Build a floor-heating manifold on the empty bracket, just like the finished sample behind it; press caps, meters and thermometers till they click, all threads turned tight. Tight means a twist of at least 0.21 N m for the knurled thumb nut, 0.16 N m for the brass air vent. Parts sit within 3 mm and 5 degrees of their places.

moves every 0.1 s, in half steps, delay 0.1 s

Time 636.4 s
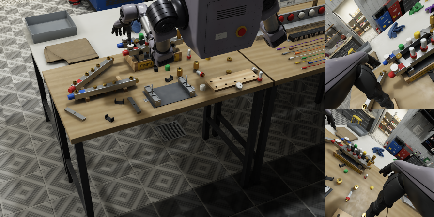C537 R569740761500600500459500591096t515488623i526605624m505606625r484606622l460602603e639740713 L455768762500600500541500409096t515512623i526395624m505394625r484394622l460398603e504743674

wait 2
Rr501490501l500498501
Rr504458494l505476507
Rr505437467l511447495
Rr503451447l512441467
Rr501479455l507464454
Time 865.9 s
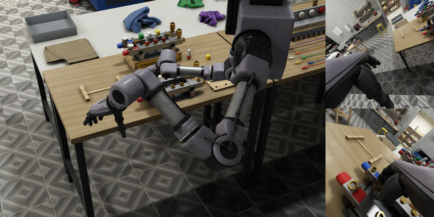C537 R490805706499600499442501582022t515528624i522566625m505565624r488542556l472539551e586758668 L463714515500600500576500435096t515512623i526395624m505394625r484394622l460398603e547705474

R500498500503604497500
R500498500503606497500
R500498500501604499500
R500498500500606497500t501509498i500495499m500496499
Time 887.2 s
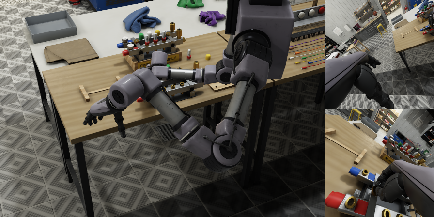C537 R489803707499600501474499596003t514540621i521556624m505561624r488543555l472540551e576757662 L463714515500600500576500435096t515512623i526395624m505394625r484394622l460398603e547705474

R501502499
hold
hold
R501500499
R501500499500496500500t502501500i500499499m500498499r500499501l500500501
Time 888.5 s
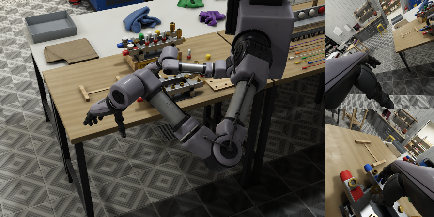C537 R489803707499600500419499559038t515520625i523573625m505573625r489540566l473537559e588757671 L463714515500600500576500435096t515512623i526395624m505394625r484394622l460398603e547705474

R501502501500438500500
R501506499500438500500
R503508497499440499500
R504510499499438499500
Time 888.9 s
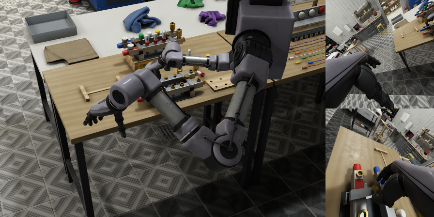C537 R490804706500600500402499518037t515521625i523573625m505573625r489540566l473537559e593755683 L463714515500600500576500435096t515512623i526395624m505394625r484394622l460398603e547705474

R503508500500438500500
R501508499500442500500t500502500i500499500m500498500
R501506499499464499500t500506500i500496500m500495500
Rt500509500i499493500m500492500
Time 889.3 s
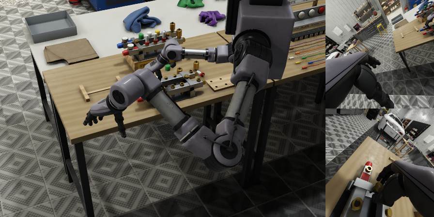C537 R490806706500600501403500476035t515522625i523572625m505572625r489540566l473537559e592751693 L463714515500600500576500435096t515512623i526395624m505394625r484394622l460398603e547705474

Rt500510500i499490500m500490500
R500500500500500500500t500505500i500496500m500495500
Rt500502499i500501500m500498499
Rt502517494i500494498m500492496r500500498l500501499
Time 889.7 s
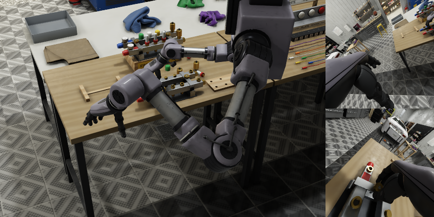C537 R490806706500600501404500474024t515527625i522566626m505567626r489540566l473537559e591750695 L463714515500600500576500435096t515512623i526395624m505394625r484394622l460398603e547705474

Rt503531487i499486495m500485493r500500497l500500498
Rt505539481i498480493m500480490r500500497l500500497
Rm500480491r500500497
Rt505537482r500500497l500500498
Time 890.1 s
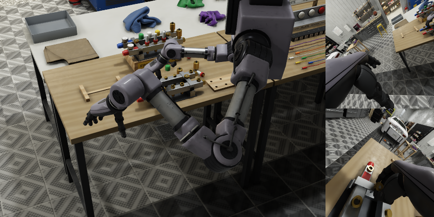C537 R491806706500600501404500474021t515530624i522565625m505566625r489540563l473537557e591750695 L463714515500600500576500435096t515512623i526395624m505394625r484394622l460398603e547705474

Rm500480491r500500497l500500498
Rr500500497l500500498
hold
Rr500501497l500501498
